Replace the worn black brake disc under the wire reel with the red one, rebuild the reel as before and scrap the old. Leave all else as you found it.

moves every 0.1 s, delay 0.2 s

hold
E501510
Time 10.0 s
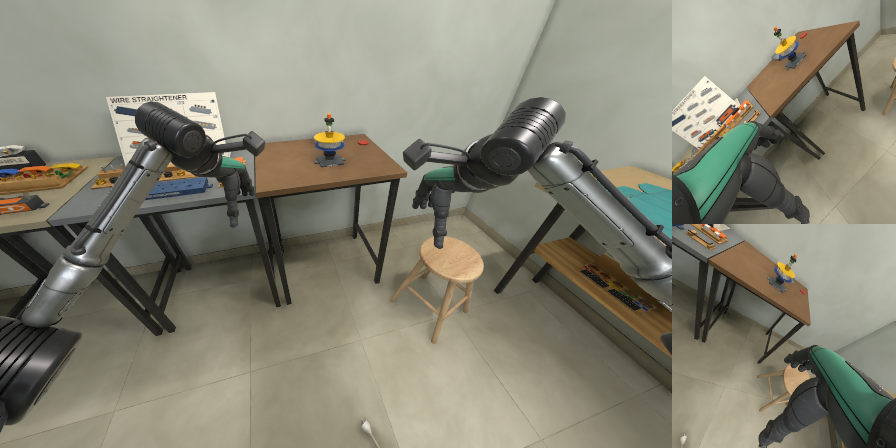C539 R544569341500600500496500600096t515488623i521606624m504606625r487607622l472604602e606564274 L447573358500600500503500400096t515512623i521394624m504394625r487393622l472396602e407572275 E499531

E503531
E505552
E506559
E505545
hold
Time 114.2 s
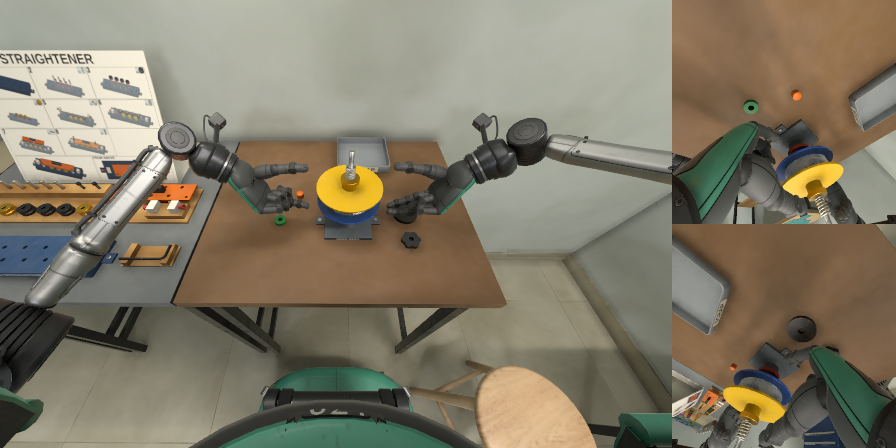C553 R530585338400507499507600500096t515488623i524606624m506607626r490540566l479539560e618532268 L483585337600507501507400500068t515509624i515397624m507456574r490460566l479461559e400577263 E500545

hold
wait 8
R506495500t500508502i500498501m500498500 L495495499t500492502i500507502
R513490500t500514502i500492501m500492500 L488490500t500486502i500514502
R522483500502498501500t500516501i500489501m500488500 L478484500502502500500t500485500i500517497
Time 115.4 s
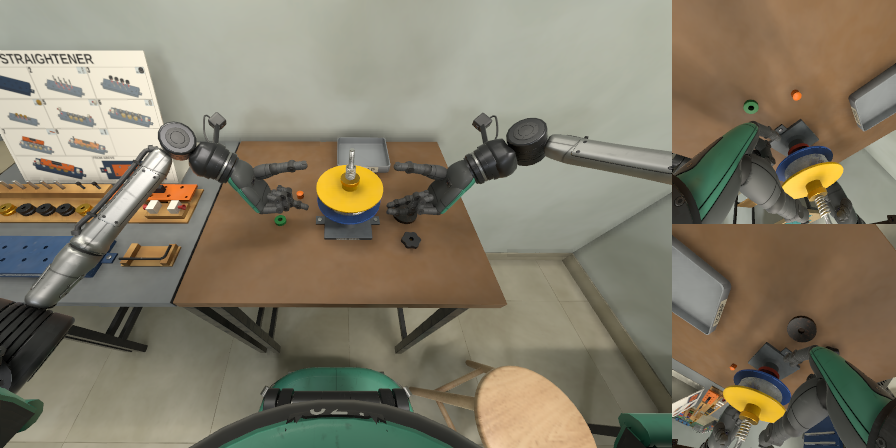C553 R530585338400507499507600500096t515488623i524606624m506607626r490540566l479539560e619531268 L483585337600507501507400500071t515512623i515395624m507456574r490460566l479461559e399577263 E500545

R526481499505495501500t500512500i500490500m500489500 L474482500505504500500t500488494i500512493
R520487499510490501500t500509500m500489500 L479487501509509501500t500489488i500510486
R510495499514484501500i500492499m500488500 L488496502513514501500t501489484i501510486
R504502499520478502500t500505500i500501500m500500499 L494502504519520501500t501490488i501509490
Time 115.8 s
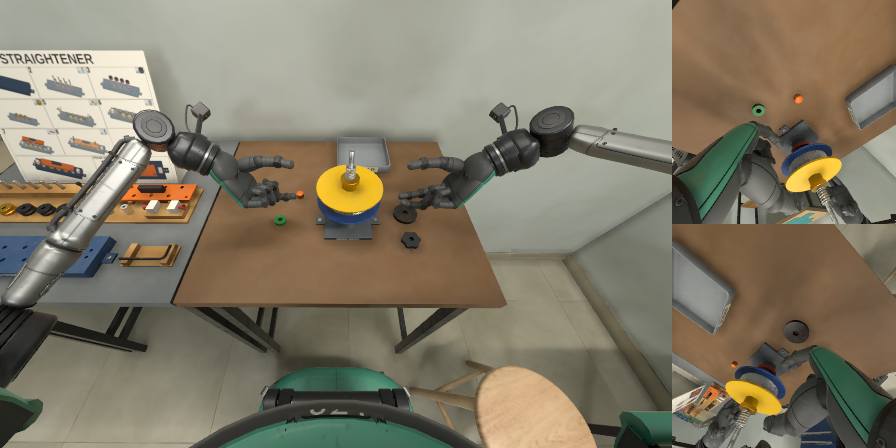C553 R539579338400507495506600505072t515506624i524592626m506594626r490540566l479539560e621531263 L474579337600507498507400496043t515494621i515415620m507456574r490460566l479461559e396574262 E500545

R502503499525473503500t500508499i500499500m500501499r500501499l500500499 L497506504523525501500t499498497i500500499
R502504497528470503500t500501500i500496500m500497500r500501501l501500500e493504513 L498506504527529501500t500495498i500503498m500500498r500500498l500500498
R501503496530468503500t500498500i500497500e492503514 L498506502529531501500t500498498i500502499m500501500r499500500l501500500
R501503496532467503500i500496499e492503513 L497506502531532501500t501497498r500500501l500500501
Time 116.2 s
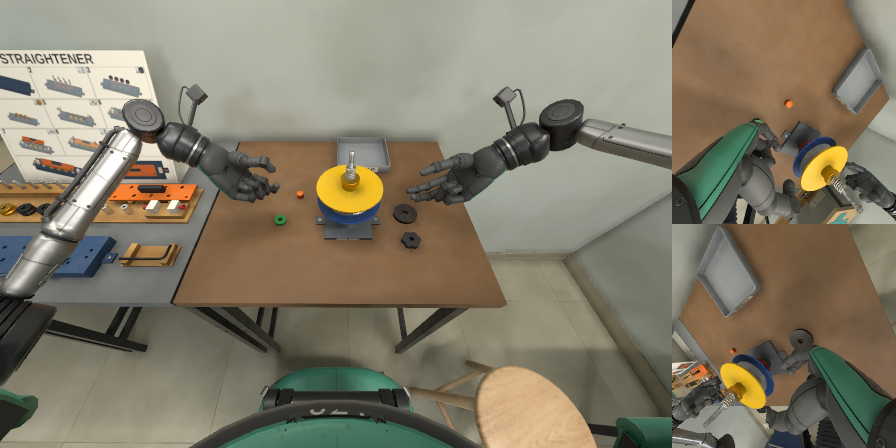C553 R541579336407509465497594535061t515514624i524590626m506589625r490540565l479539559e619533267 L471580337595513471503406467029t515484609i516423609m507456574r490460566l479461559e399574266 E500545

R500502495532466503500t500501500i500500499m500501500 L498505502531532502500i500501500m500500501r500500501l500500501
R500502495532466503500t500506500i500498500m500499500r500500498l500500499 L498506501531533502500t500497499i500503499m500500499r500500499l500500499
R500502494532466503500t500499500i500498500m500499500r499500500l499500500 L499506501531533501500t500501500i500501500m499500500r499500500l501500500
R500501493532466503500 L499506500531533501500t500501500i500499500m500500501r500500501
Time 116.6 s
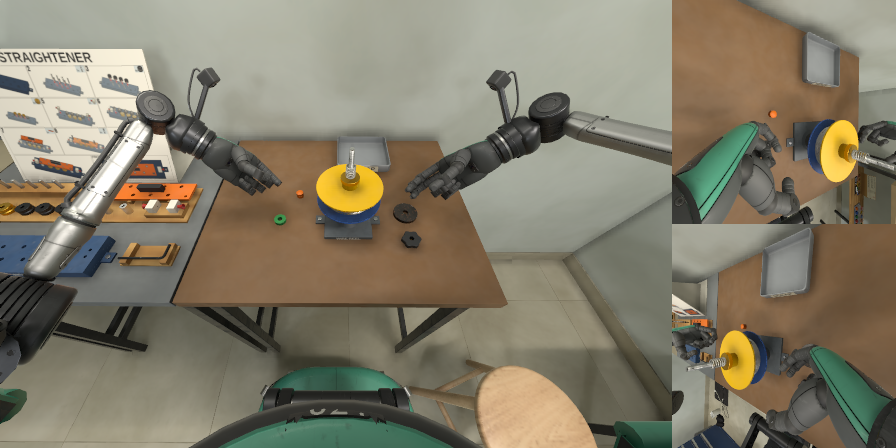C553 R543581333430529434469571564058t515512624i523586625m506585625r490541566l479539560e615534272 L470583337574534442482427434024t516480606i516426607m507457574r490460566l478461560e402572272 E500545

R500502492532466503500i500499500r500500501 L499505499532532502500i500498501r500500501l500500501
R499501491532466503500e498498503 L498505499532532502500
R500502491531467503500l501500500e500497500 L498505498531533501500
R500501490531467503500e502497497 L498505497531533501500
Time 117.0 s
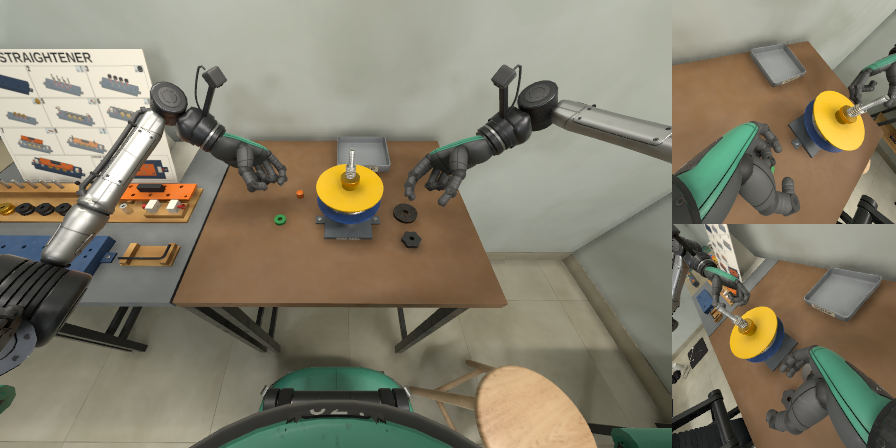C553 R544583330462558428434538565058t515511624i523584625m506583625r490540566l478539560e614535274 L468587337544563436449459424024t516481606i517426608m506457574r490460566l479461560e404571274 E500545

R501502490531466503500 L498506496531532501500
R501503489532466503500 L498506496529531501500
R502503488531467503500 L498506496527528501500
R502503488530468503500 L498508497522524501500
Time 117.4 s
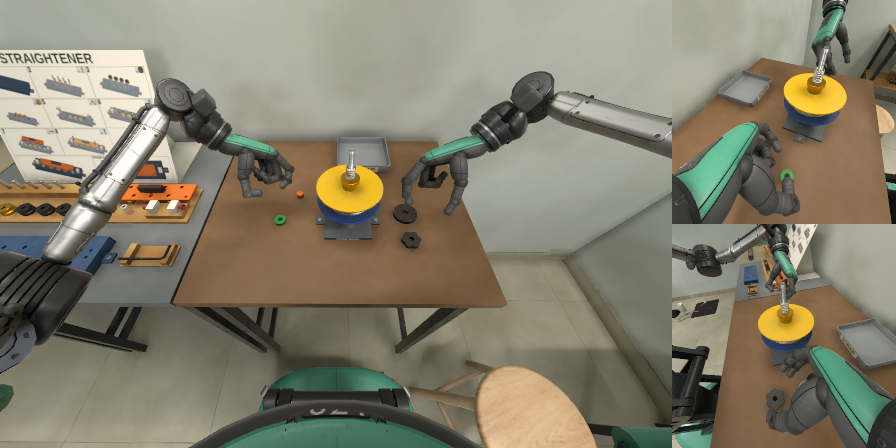C553 R545585328490585449408511538058t515510624i523584625m506583625r490540566l479539560e615535273 L466590337517588456418487444024t516481606i517426608m507457575r490460566l478461560e404571274 E500545

R502504489527470503500 L499512497518519501500
R501506491523475502500 L502521498511512501500
R498511493518481502500 L504530499506506500500
R493520495511488501500e501502498 L505529499
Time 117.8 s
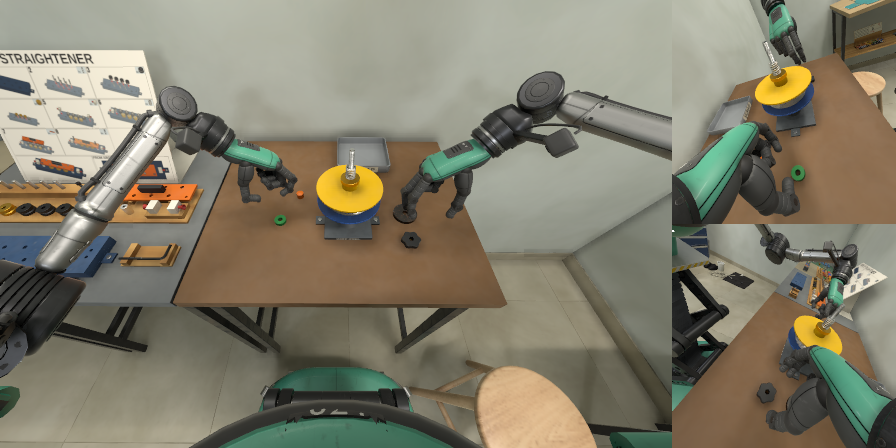C553 R546588324500599485400500497058t515510624i523584625m506583625r490540566l479539560e619536267 L465595337505598481405499470024t516481606i517426608m507457575r490460566l478461560e402573271 E500545

R489529497505494501500 L504521500
R488527499 L502510500
R491521500
R495510500 L500500499
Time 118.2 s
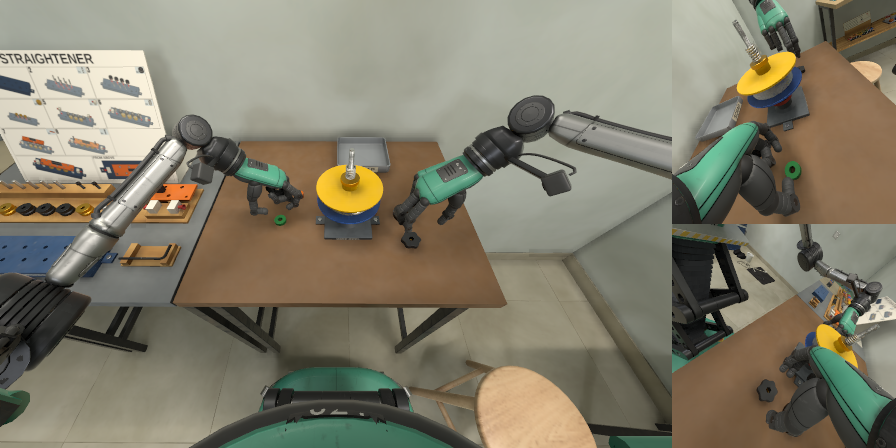C553 R543596323500600500402500482058t515510624i523584625m506583625r490540566l479539560e618538268 L467605337505598483404500473024t516481606i517426608m507457575r490460566l478461560e403576269 E500545

hold
hold
R500500500
R500501500 L500500500
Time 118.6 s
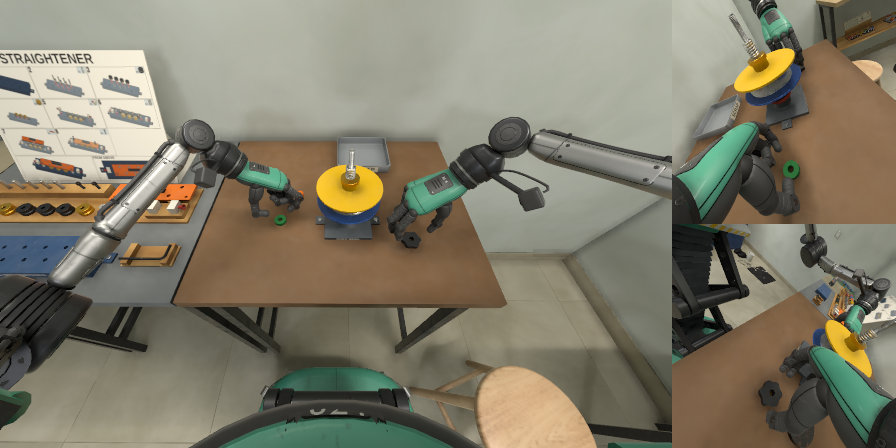C553 R541600323500600500402500482058t515510624i523584625m506583625r490540566l479539560e618539269 L467606337505598483404500473024t516481606i517426608m507457575r490460566l478461560e403576269 E500545

R500504499 L500504500
R501509499 L499509499
R501513499 L499513499
R500515499 L499514499
R500513499 L500512499
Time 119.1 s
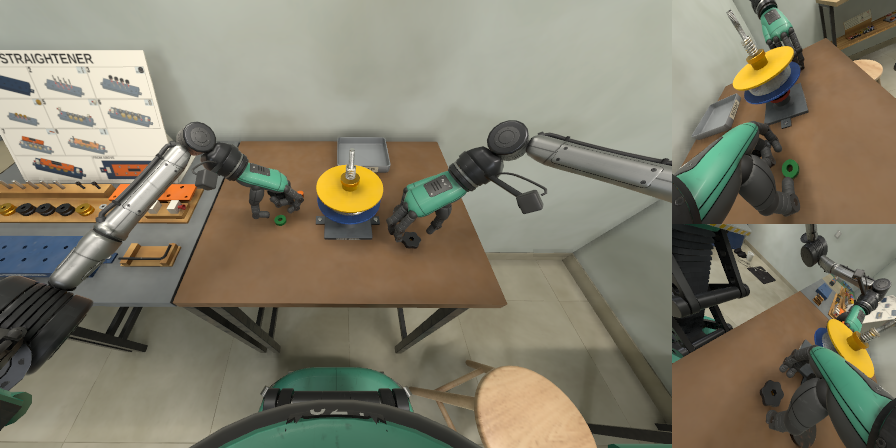C553 R542603323500600499402500482058t515510624i523584625m506583625r490540566l479539560e617540268 L467608336505598483404500473024t516481606i517426608m507457575r490460566l478461560e403577268 E500545

R500510499 L500509499
L500505500
R500501500
hold
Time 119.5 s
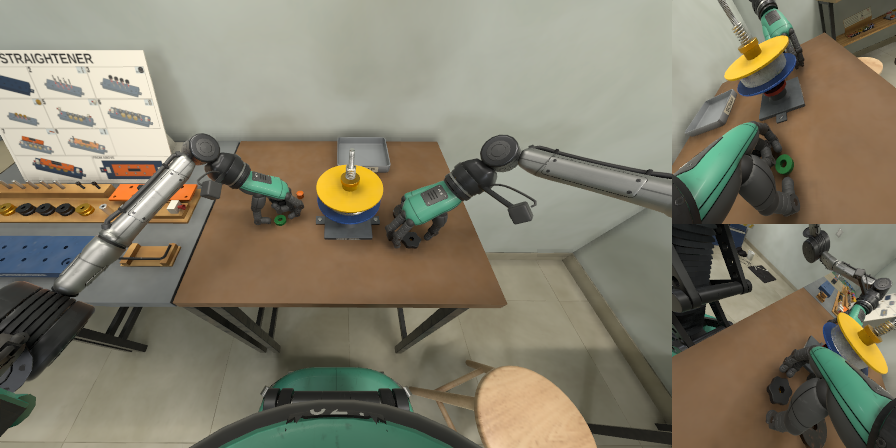C553 R542608323500600499402500482058t515510624i523584625m506583625r490540566l479539560e617542269 L466613336505598483404500473024t516481606i517426608m507457575r490460566l478461560e404578267 E500545

Rt500503500i500497500m500497500 Lt501498500i500503500
Rt500505500i500495500m500495500 Lt501496500i500505500
Rt500505500i500495500m500495500 Li500505500
Rt500504500i500495500m500495500 Lt500497500i500505500
Rt500504500i500495500m500495500 Lt500497500i501505500
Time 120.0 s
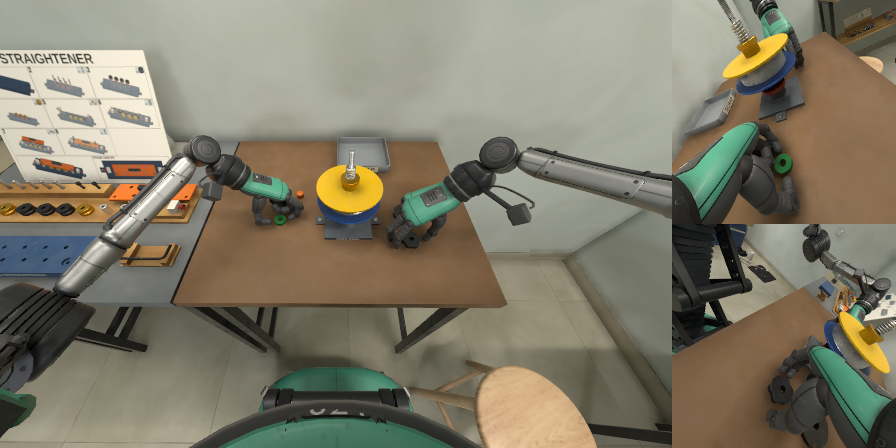C553 R542608323500600499402500482051t515514624i523580625m506580625r490540566l479539560e617542269 L466613336505598483404500473020t517478606i517430608m507457575r490460566l478461560e404578267 E500545

Rt500504500i500495500m500495500 Lt500497500i500505500
Rt500504500i500496500m500495500 Lt501497500i501505500
Rt500504500i500496500m500495500 Lt501497500i501505500
Rt500504500i500496500m500495500 Lt500500499i500501499m500500499
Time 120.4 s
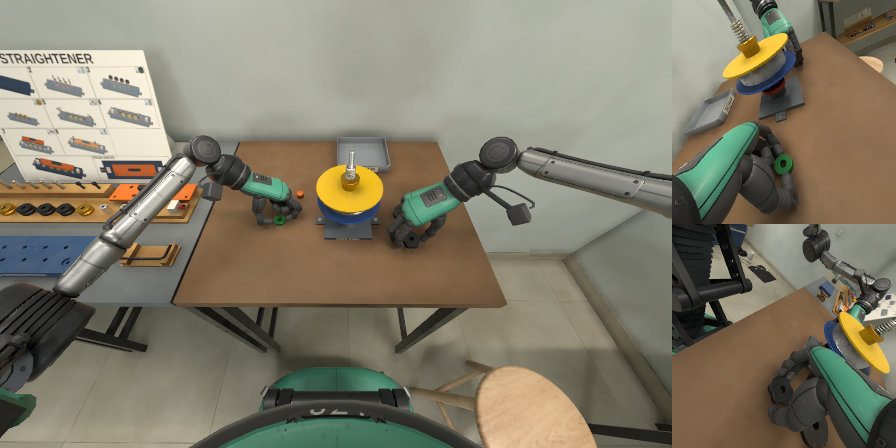C553 R542608323500600500402500482040t515518624i523574625m506574625r490540566l479539560e617541269 L466613336505598483404500473013t517475606i517435608m507457575r490460566l478461560e404578267 E500545

Rt500499500i500496500m500500499 Lt499497499i500503498m500500497r500500498l501500498
Rt500504499i500499500m500498499 Lt500495498i501505497r500500497l501500497
Rt501509499i500499500m500497499r500500498l500500498 Lm500500497r500500497
Rt501512498i500498499m500495499r500500497 Lt500494498i501508497m500500497r500500497l501500497
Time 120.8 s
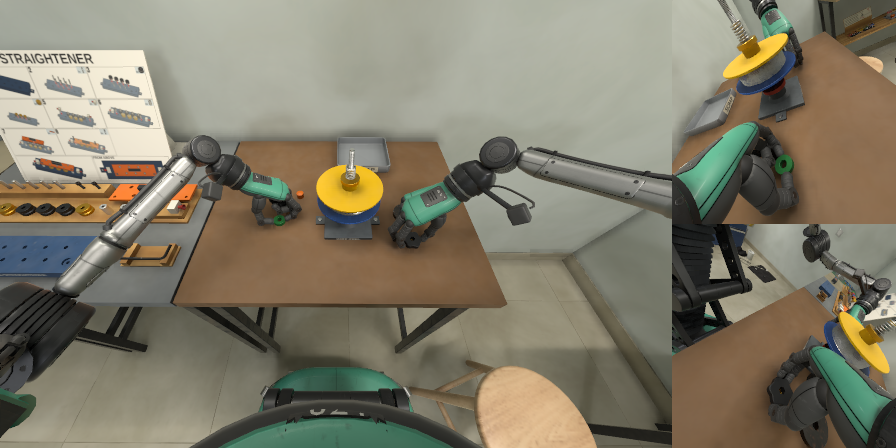C553 R542608323500600500402500482038t515518625i524571625m506571625r490540566l479539560e617541269 L466613336505598483404500473012t517473606i518436608m507457573r490460565l479461559e404578267 E500545

Rt501508499m500496499r500500497l501500497 Lt500495498m500500497r500500497
Rt500508499i499495499m500494499r500500497 Lm500500497r500500497l500500498
R500497500r500500497l501501497 L500497500m500500497r500500497l500500498
R500494500t500509499r500500497 L500494500
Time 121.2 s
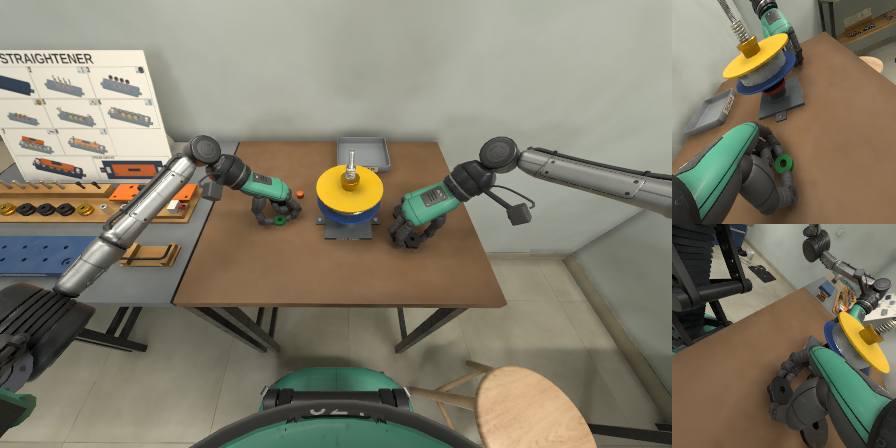C553 R542608323500600500402500482036t515521624i524572625m506571625r490540563l479539557e617541269 L466613336505598483404500473011t518472607i518436608m507456569r490460561l479461555e404578267 E500545

R500488500t500510498r500500497l500500498 L500488500m500500497r500499497l500499498
R500483500r500500497l500500498 L500483499
R500481500m500495498l500500498 L500481499
R500483499r500501498l500501498 L500483500m500499498r500499499l500499499
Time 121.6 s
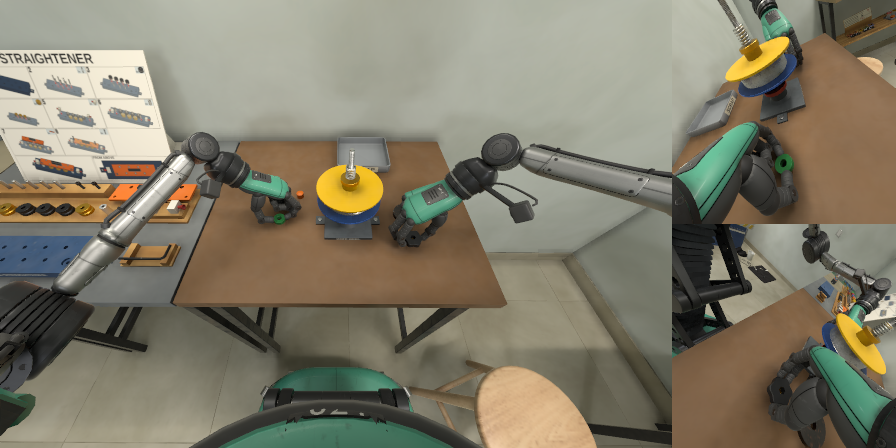C553 R542605323500600500402500482035t515520625i523571625m506570626r490540560l479540554e618540268 L466610336505598483404500473011t518472607i517436608m507456565r490460558l479460553e403577268 E500545

R500489500t500511498m500494498 L500489500
Rr499501499l500501499
Rr499501499l500501499 Lr499499499l500499499
Rt501511498 L500500500
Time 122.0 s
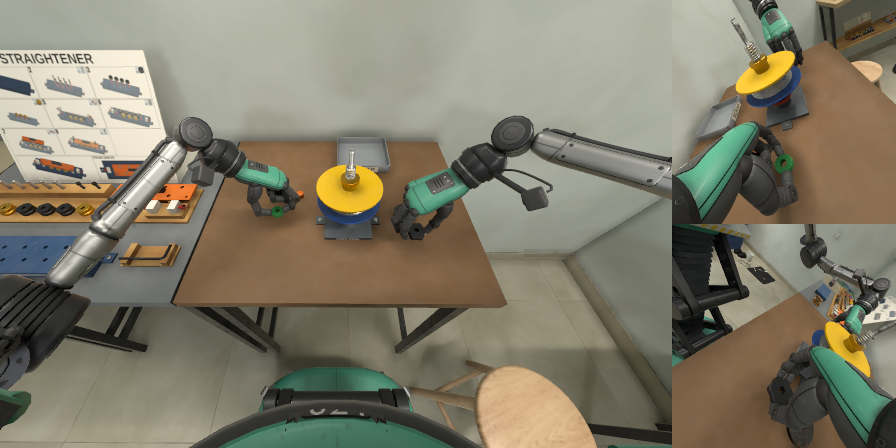C553 R542599323500600500402500482035t515520624i523571625m506570625r491541557l479541552e618539268 L466604336505598483404500473011t518472607i517436608m507455563r490459557l478459552e403576269 E500545

R500499499r500501499 L500499500
R500493499t501512498i500495499r500502499e501494500 L500492500
R500485500 L500482500
R500471501 L500467500
R500459500 L501453500
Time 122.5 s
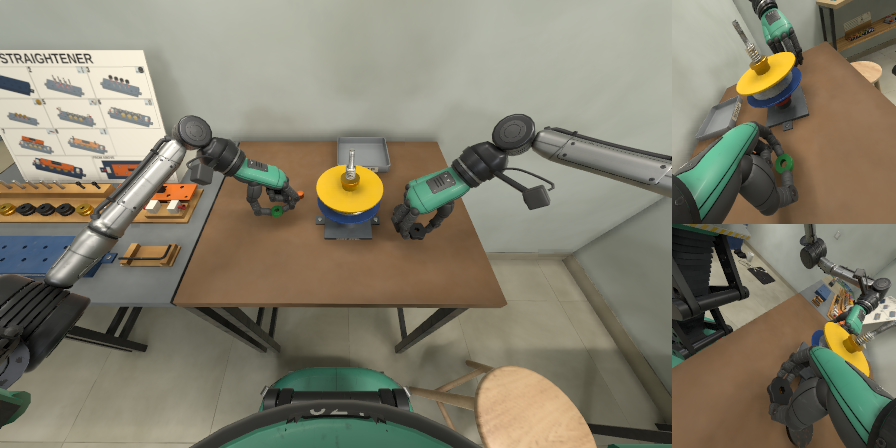C553 R542597323500600500402500482035t515520624i524571625m506570625r490543556l478541551e618537268 L466602336505598483404500473011t518472607i517436608m507455563r489458556l478458551e403575269 E500545

R500450500 L501444500
R500447500 L501442500
R501449502500501500500e499484502 L501442500
R504453505500503500500 L502444500
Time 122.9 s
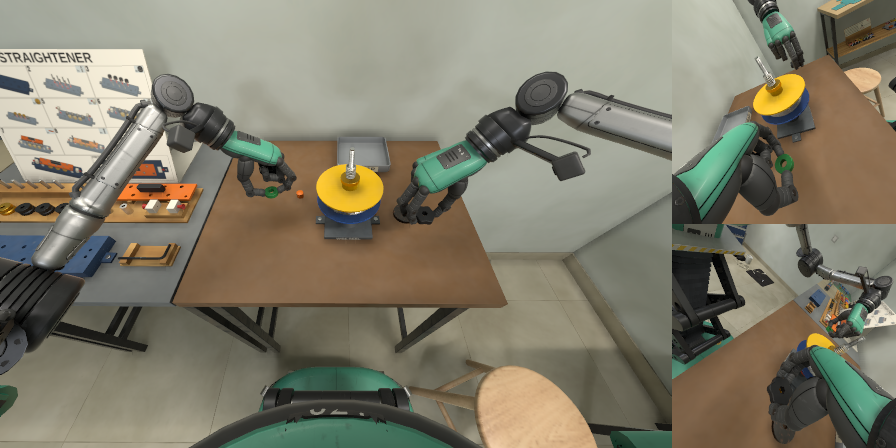C553 R542580323500600500402500482035t515521624i524571625m506570625r490543556l478541551e619533267 L466583336505599483404500473011t518472607i517436608m507455563r489458556l478458551e403568275 E500545

R510458512500508500500 L509451500
R517465518500513500500 L519460500e512480519
R523474525500518500500 L529475500
R526482528500520500500 L535486501
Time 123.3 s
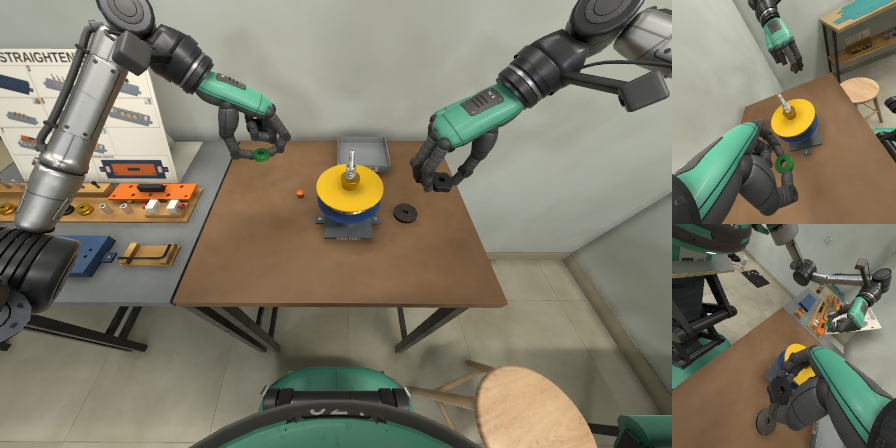C553 R544562326500600500401500489035t515521624i524571625m506570625r490543556l478541551e619528267 L469562336505599483404500473011t518472607i517436608m507455563r489458556l478458551e407560284 E500545

R521490524500516499500 L538497500
R514493516500511499500 L539500501
R506497508 L539503500
R503498502500502500500 L539502500t499495497r500499500
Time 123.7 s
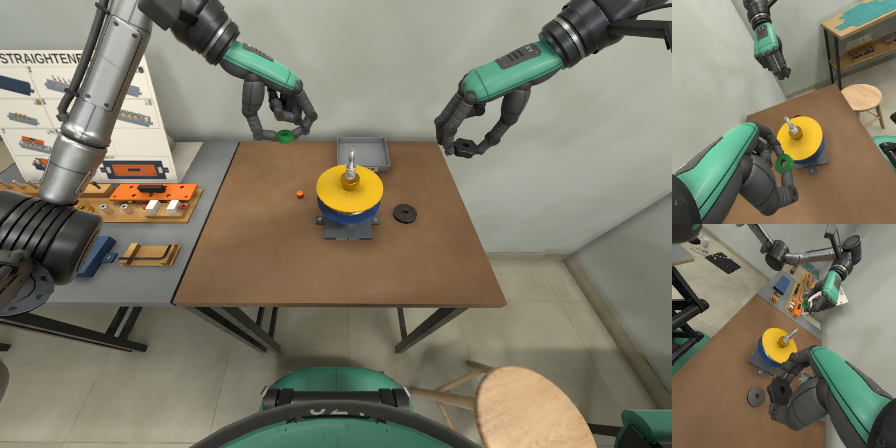C553 R553556336500600500401500513035t515521624i524571625m506570625r490543556l478541551e619526267 L483557337504598483404499473011t518472607i517436608m507455563r489458556l478458551e415558290 E500545

L539503500
R500500499 L537502500
L531501500
L523501500
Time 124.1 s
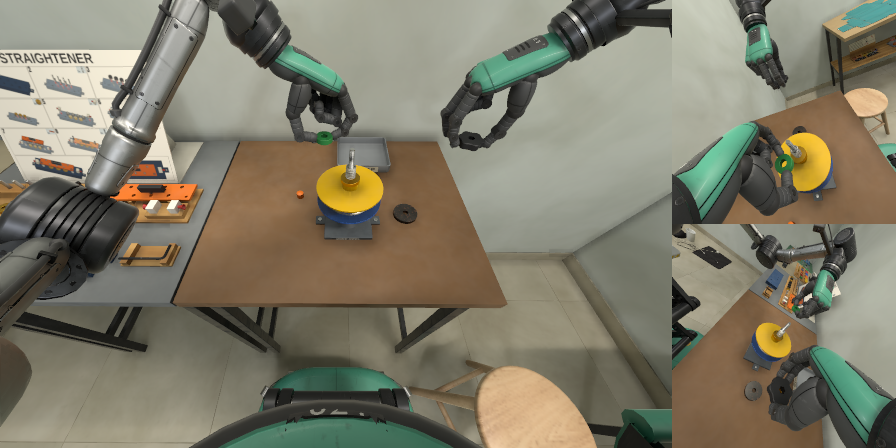C553 R554555337500600499401500516035t515521624i524571625m506570625r490543556l478541551e619526267 L499558337504598483404499473011t517472607i517436608m507455563r490457556l478458551e424557294 E500545

L512501500
hold
hold
hold
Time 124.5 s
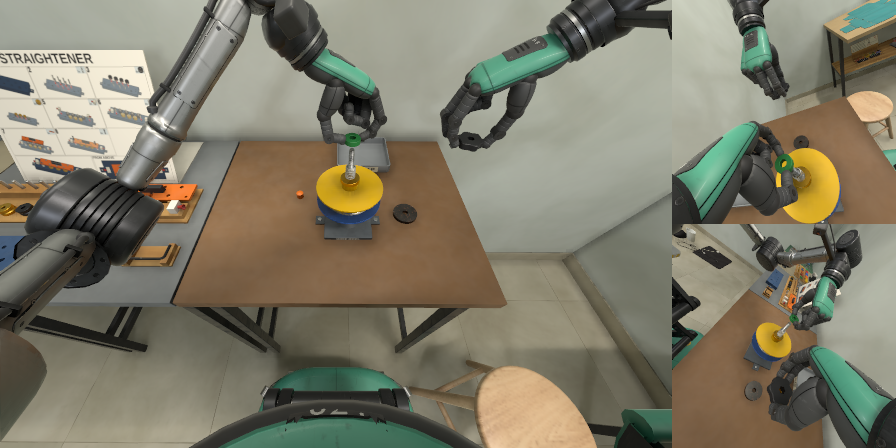C553 R554555337500600500401500516035t515521624i524571625m506570625r490543556l478541551e619526267 L507559337504598483404499473011t517472607i517436608m507455563r490457556l478458551e428557295 E500545

L499503500
L499507499
L499509499
L500509500
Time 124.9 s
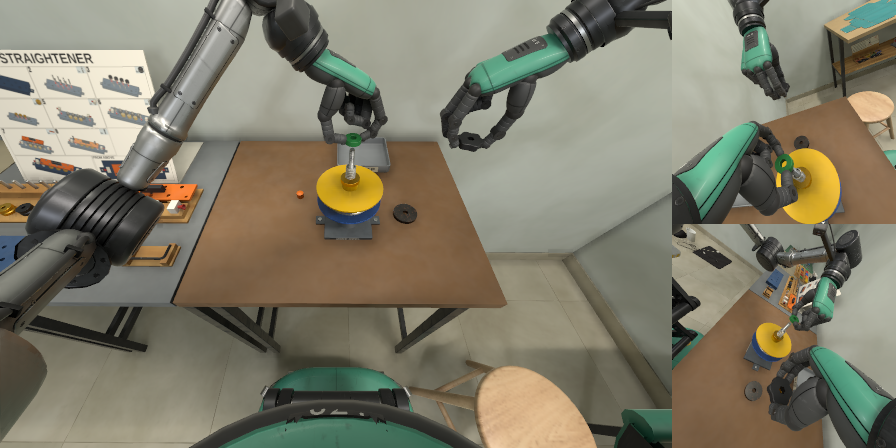C553 R554555337500600500401500516035t515521624i524571625m506570625r490543556l478541551e619526267 L507559337505598483404500473011t517472607i517436608m507455563r490457556l478458551e428558295 E500545

L500507500
L500506500
hold
hold
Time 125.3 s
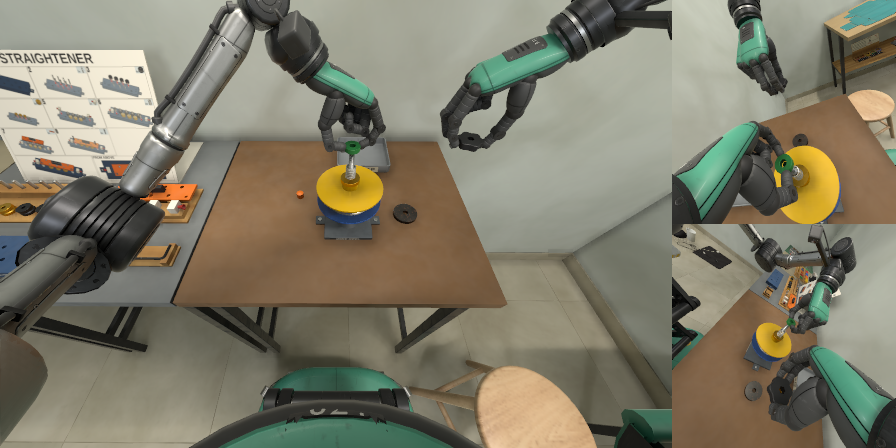C553 R554555337500600500401500516035t515521624i524571625m506570625r490543556l478541551e619526267 L507563337505598483404500473011t517472607i517436608m507455563r490457556l478458551e428559294 E500545

hold
L500505499
L500511499
L500515500t499496498i502509496
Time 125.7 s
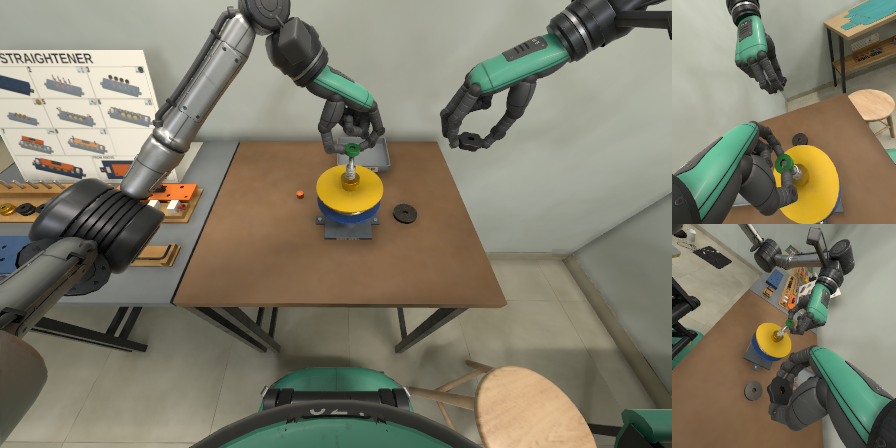C553 R554555337500600500401500516035t515521624i524571625m506570625r490543556l478541551e619526267 L507564337505598483404500473011t517472607i517436608m507455563r490457556l478458551e427560294 E500545

L499514500
L499512500
L500509500t499497498i501507497
L500504500t500499499i500502499
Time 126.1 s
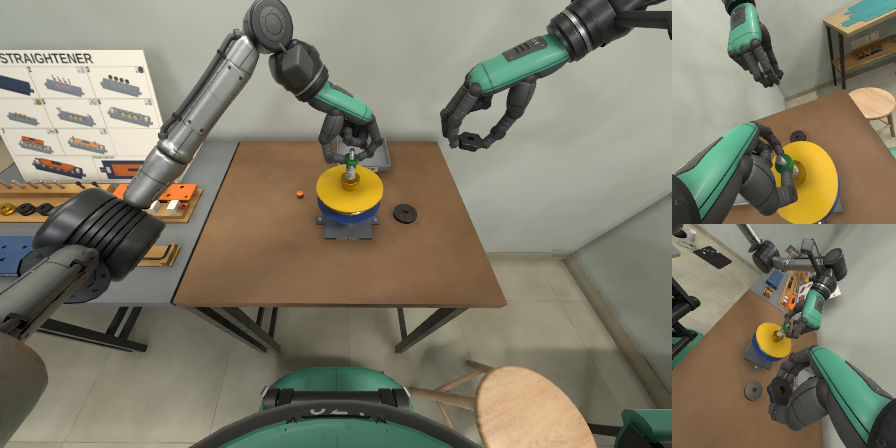C553 R554555337500600500401500516035t515521624i524571625m506570625r490543556l478541551e619526267 L507570337505598483404500473011t517472607i518436609m507455563r490457556l478458551e426563292 E500545

Lt500501500i500499500
Lt500502500i500499500
Lt500503500i500498500
Lt500503500i500498500
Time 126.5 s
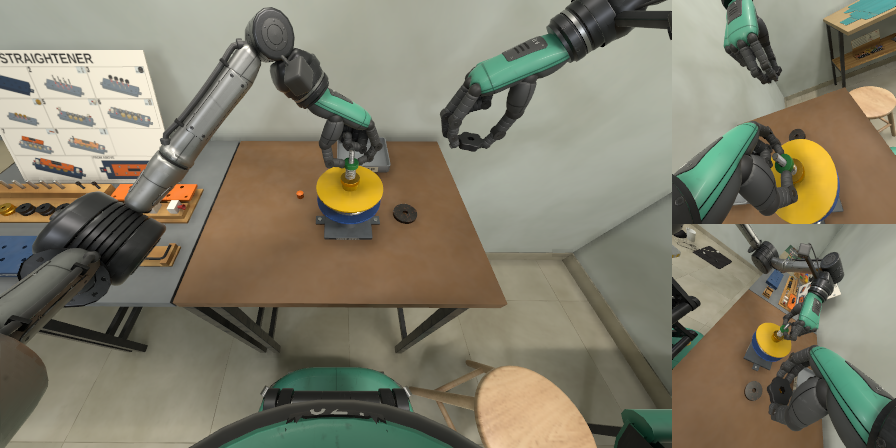C553 R554555337500600500401500516035t515521624i524571625m506570625r490543556l478541551e619526267 L507571337505598483404500473013t517473607i518434609m507455563r490457556l478458551e426563292 E500545

Lt499505500i499494499m500500502r500501501l500501501
Lt499506500i499493499m500501506r500502504l500500503
Lt500504500r500501503l500501504
Lm500500506r500501506l501503504
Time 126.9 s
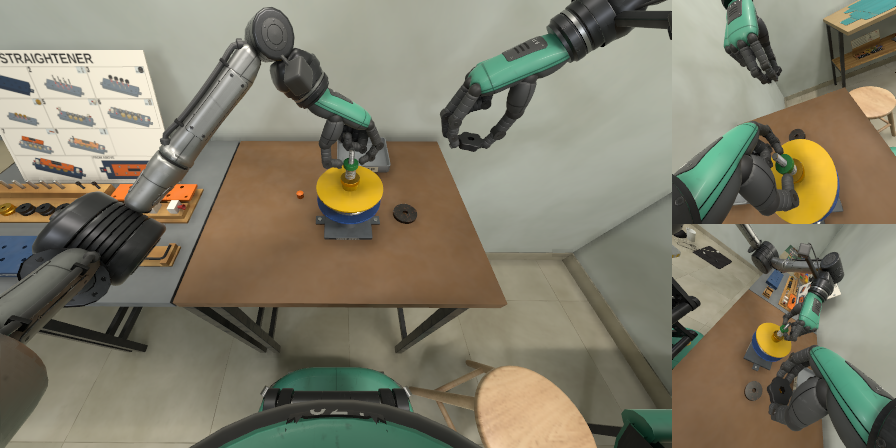C553 R554555337500600500401500516035t515521624i524571625m506570625r490543556l478541551e619526267 L507571337505598483404500473022t516479607i517428608m507456566r490458558l478459552e426563292 E500545

L500499500m500500505r500501505l501502505
L500493500m500500504r500501505
R499499500 L500485499m500500503r500500502
R492498500500498500500 L500475499r500500502l501500501
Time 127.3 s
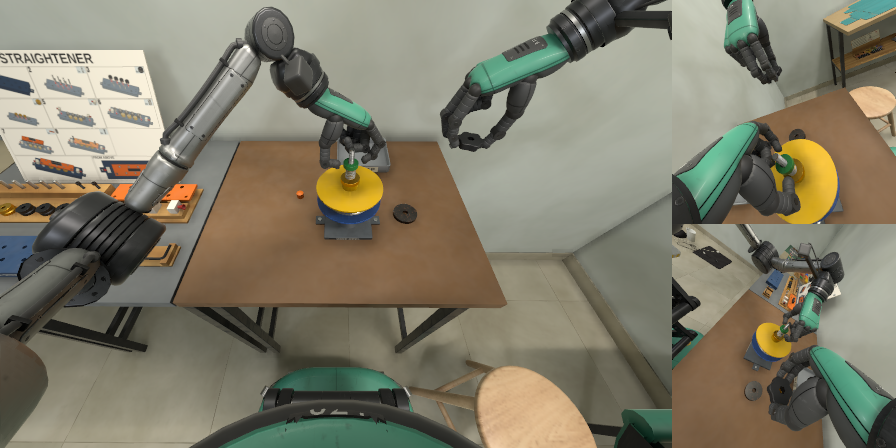C553 R554555337500600500401500516035t515521624i524571625m506570625r490543556l478541551e619526267 L507570337505598483404500473024t517481607i517426608m507456573r490460564l478461558e427563292 E500545

R483497500500495500500 L500469500
R469496500500491500500 L495472500
R459495501500488500500e482494525 L488479500501501500500
R452494501500486500500e476492530 L477489500503502501500
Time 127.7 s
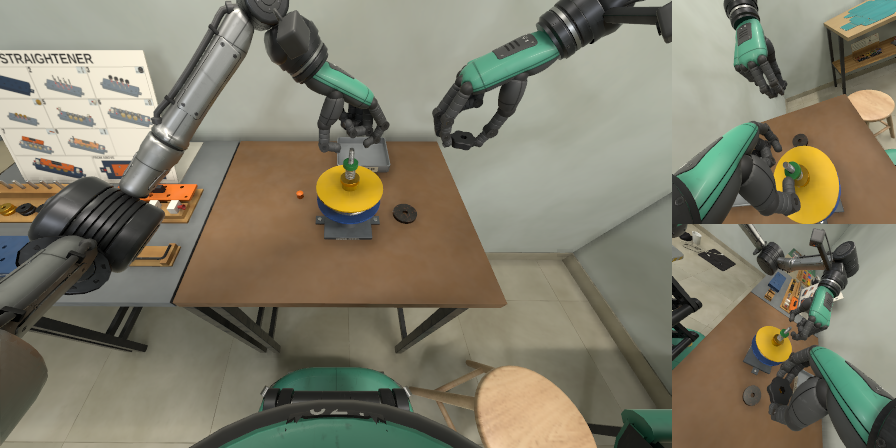C553 R548554337500600500400500510035t515521624i524571625m506570625r490543556l478541551e616526271 L506559337505598483404500473024t517481607i517426608m507456574r490460566l479461559e428558295 E500545

R451493501501485500500t502512498i498495499m500493498e474493529 L466495499504502501500
R452494501501486500500e472494528 L455497498504502501500
R456496501500489500500 L447498498505503501500
R462498500500493501500 L443497499505503501500
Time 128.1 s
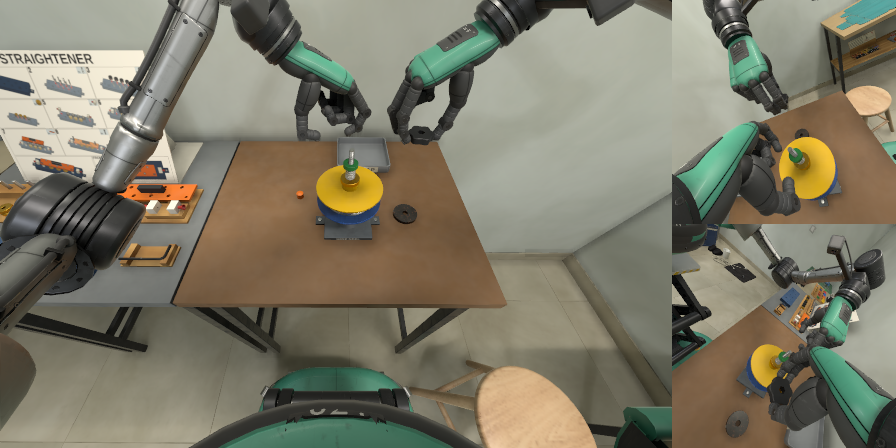C553 R529552338500600500401500489035t516520624i523571625m506570625r490543556l478541551e605523283 L494557337503599488403500475024t517481607i517426608m507456574r490460566l479461559e420558292 E500545

R468499500500495501500 L443497499506503502500
R471500500 L447497499505503502500
R472501500t499512498 L452498498505503502500
R475502499 L463498499503502501500
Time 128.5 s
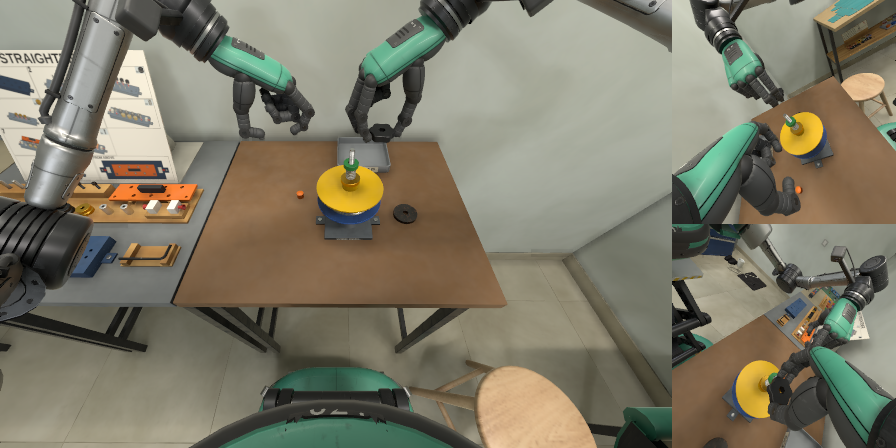C553 R514552338500600499402500481035t517520624i523571625m506570625r490543556l478541551e596523290 L471555337501600496402500479024t517481607i517426608m507456574r490460566l479461559e406558284 E500545

R481502500e489495506 L476499499502501501500
R490501500e494495503 L489499500
R497500500e498498501
hold
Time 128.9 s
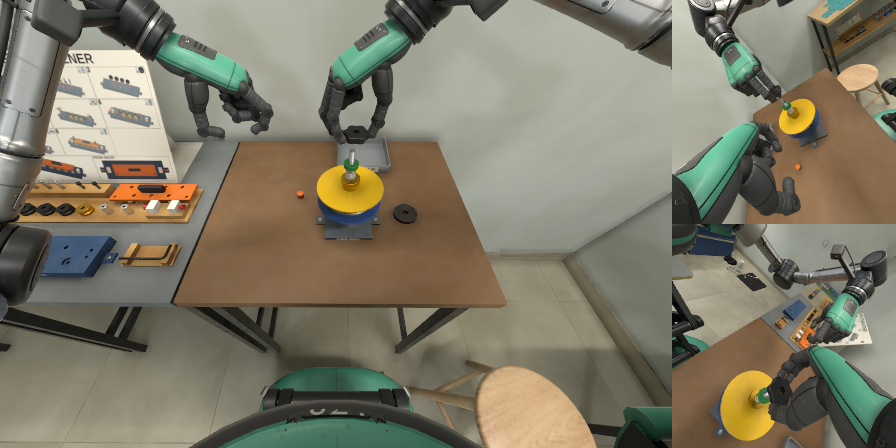C553 R506552338500600500402500481035t515520624i523571625m506570625r490543556l478541551e592521293 L460555336500600500402500481024t517481607i517426608m507456574r490460566l479461559e401558280 E500545

hold
hold
hold
R500504500
R500508500
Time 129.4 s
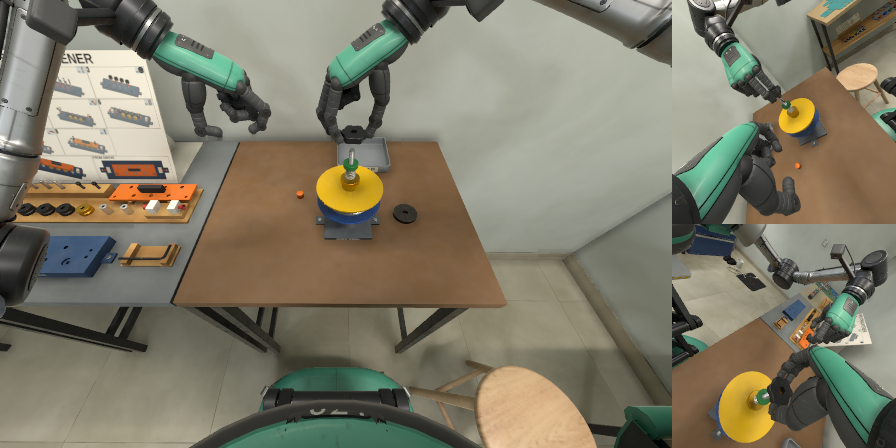C553 R506553338500600500402500482035t515520624i523571625m506570625r490543556l478541551e592522293 L459555336500600500402500481024t517481607i517426608m507456574r490460566l479461559e400558280 E500545

R500511500
R499510499
R499509499
R500507499
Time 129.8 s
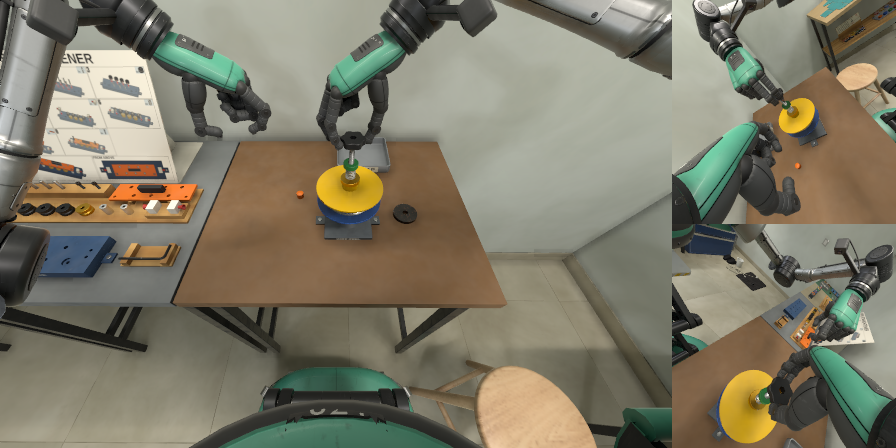C553 R506556338500600500402500482035t515520624i523571625m506570625r490543556l478541551e592523293 L460555336500600500402500481024t517481607i517426608m507456574r490460566l479461559e400558280 E500545

hold
R500501500
hold
hold
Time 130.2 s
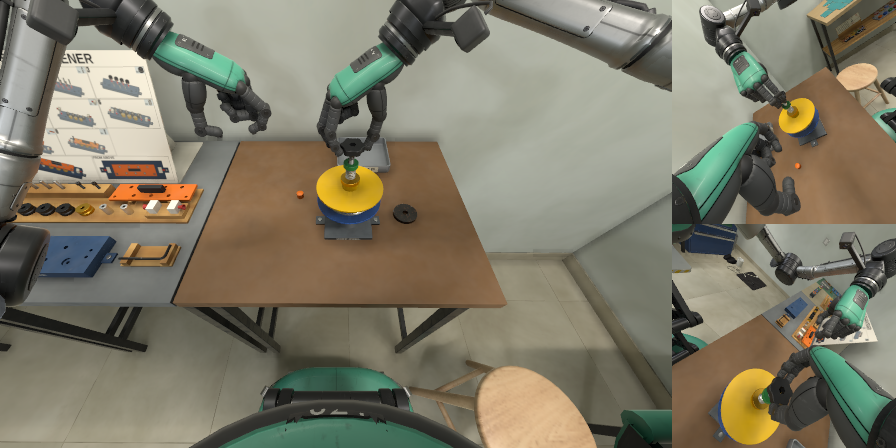C553 R506559338500600500402500482035t515520624i523571625m506570625r490543556l478541551e592524293 L460555336500600500402500481024t517481607i517426608m507456574r490460566l479461559e400558280 E500545

R500503500t499514497i500494499m500493497 L502506503t500498500i500503500
R500507499t499515497m500492497 L504514507500498500500t500496500i500504500
R500509499 L508527514500496500500i500504500
R500508500500502500500t501515497 L511536520500494500500t500499500i500501500
R500506500500513500500 L513544525500493500500t500498499i500502499m500500499r500500499
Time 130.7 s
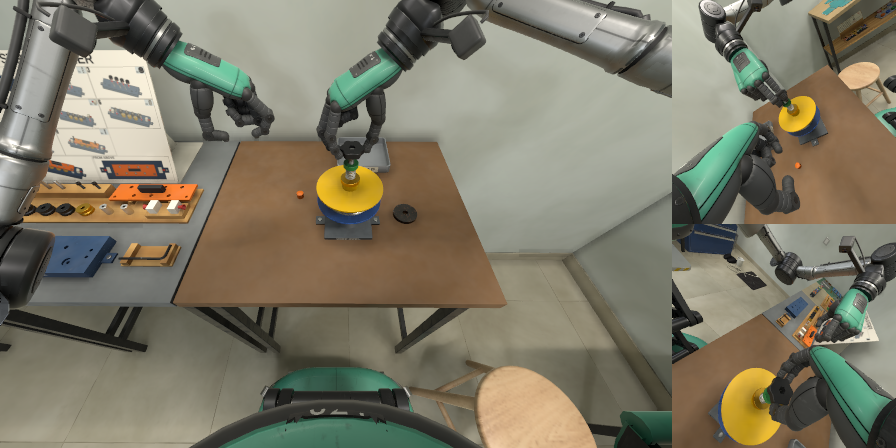C553 R506561338500600500402500482035t514521624i524571625m507570625r490543556l478541551e592526293 L461560340500600500402500479019t517478607i517430608m507456574r490460566l479461559e401560280 E500545

R500503500500526500500 L514548527501492500500t500500499i500501500m499500500r501500500
R500500500500540499500m499493498e522484483 L515549527501491500500t500499500i500502500r500499500
R501499500500549499500 L514548525501492500500i500499500r500500501
R500499500500552500500 L513544521501493500500i500499500
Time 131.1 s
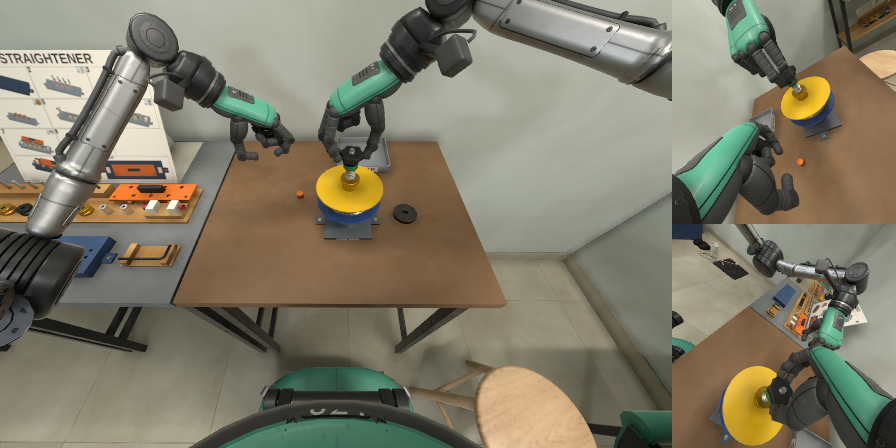C553 R506562338500600500401500514035t514520624i524570625m506570625r490543556l478541551e598523289 L467579350500600499405500468017t517476606i517431608m506456574r490460566l479461559e406566280 E500545

R500500500501551500500 L513540516501495500500
R500499500501545500500e496478497 L514536509
R500499501500537500500t502512498i499495499m500494499 L514534504501499501500
R500499501500523500500t501504500i500498500m500498500 L512527501e505507497
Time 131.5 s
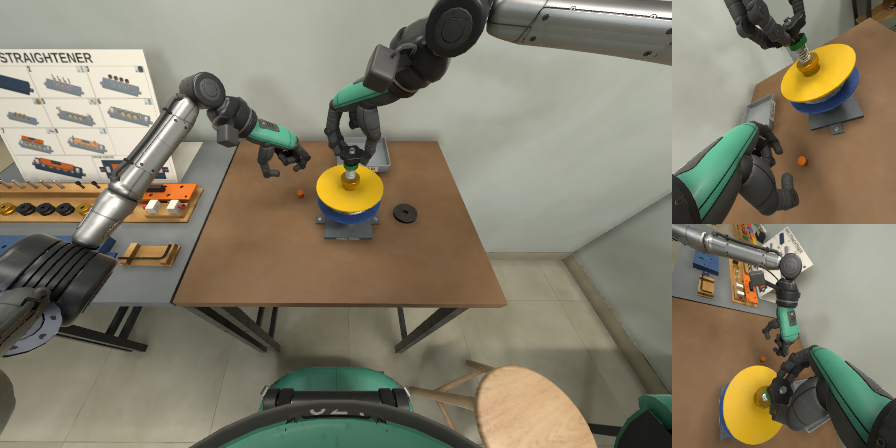C553 R506562338500600500433500574035t514521624i524571625m506570625r490543556l478541551e600514285 L472596357500600499408500462017t517476606i517430608m506456574r490460567l479461559e412571280 E500545

R500499500500510500500t500499500i500501500m500501500 L509519501
Rt500499500 L504510500
Rt500499500i500502500m500502500 L502505499
R500500500t500498500i500503500m500502500 L500500500
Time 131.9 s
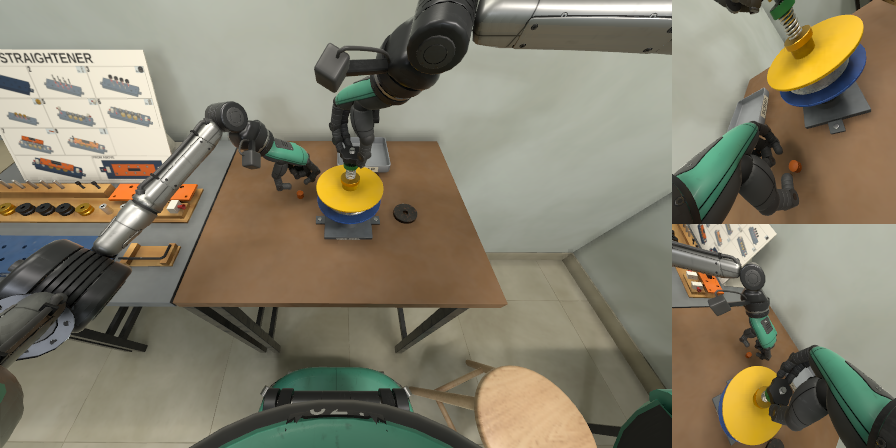C553 R506562338500600500449500586038t514518625i524572625m506571625r490543556l478541551e599512286 L476605357499600500408499461017t517476606i517430608m506456574r490460567l479461559e414573280 E500545

Rt500496500i500505500m500506500r500499501l500500501
Rt501491500i500510500m500511500r500498503l500500503 L500499500
R500500500t501490500i500512500m500512500r500497504l500499503
R498500504r500499506l501498505
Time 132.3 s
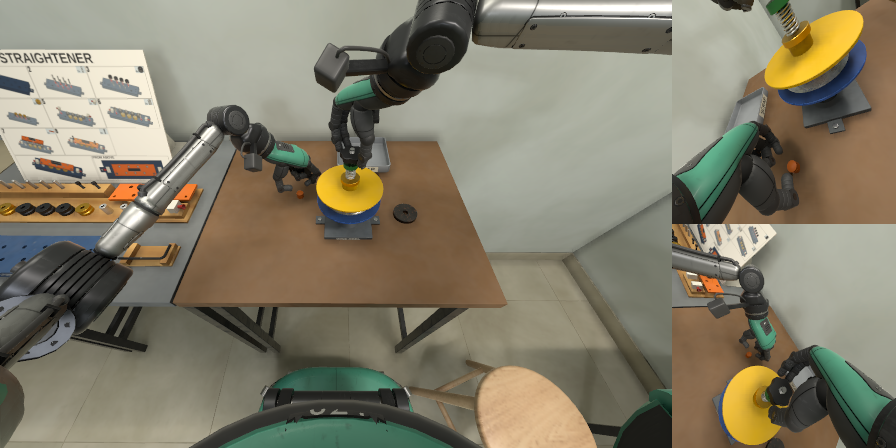C553 R506562338500600500449500586049t514514625i524578625m506578625r490542557l478541552e599512286 L476605357499600500408499461017t517476606i517430608m506456574r490460567l479461559e414573279 E500545

R494501509r500499504l500499503
R485501510500497500500m501502500l500500503
R478501507500494500500r500500502l500500502
R477500507500492500500r500500502
